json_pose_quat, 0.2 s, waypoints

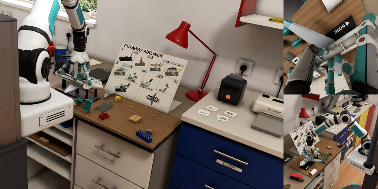R 550 303 106, 0 1 -100, 100 10 0, 24, tips 0 -20 145, 108 -35 134, 12 16 145, -12 16 145, -113 -37 129. Base. Camera -449 -786 661, 77 51 -39, 60 -79 13
{"arm": {"position": [0.550, 0.303, 0.106], "rotation": [0.001, -0.672, -0.741, -0.004], "gripper": 0.024, "thumb": [0.000, -0.020, 0.145], "index": [0.108, -0.035, 0.134], "middle": [0.012, 0.016, 0.145], "ring": [-0.012, 0.016, 0.145], "little": [-0.113, -0.037, 0.129]}, "base": [0.000, 0.000, 0.000]}

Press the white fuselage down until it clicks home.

{"arm": {"position": [0.548, 0.302, 0.089], "rotation": [0.001, -0.673, -0.740, -0.002], "gripper": 0.009, "thumb": [0.000, -0.009, 0.139], "index": [0.110, -0.036, 0.132], "middle": [0.005, 0.007, 0.140], "ring": [-0.006, 0.008, 0.140], "little": [-0.110, -0.036, 0.132]}}
